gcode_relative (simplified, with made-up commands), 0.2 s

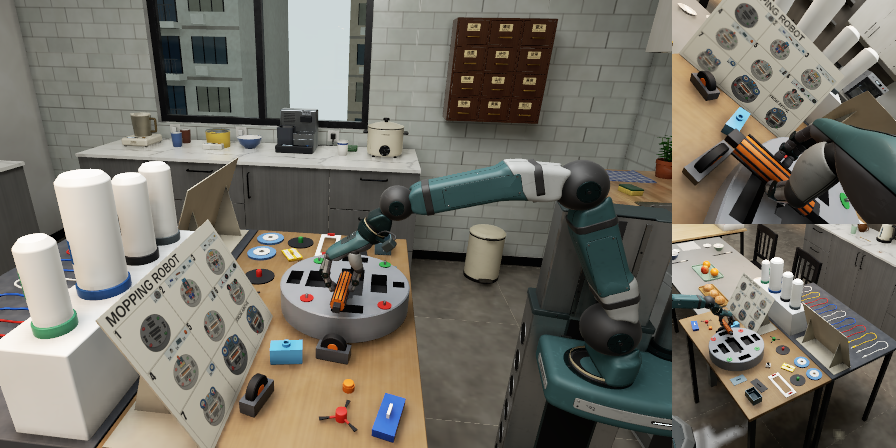R 145 -587 999, 0 0 -100, 12 -99 0, 28, tips 15 25 124, 24 68 125, 6 68 125. Base. Camera 973 -361 1495, -89 -26 -37, -29 96 2

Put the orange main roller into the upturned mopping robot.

G91 G1 X0.0 Y0.0 Z0.0 A0.0 B0.0 C0.0 S13.4
M100 (base) -55.1 -1.6 3.6
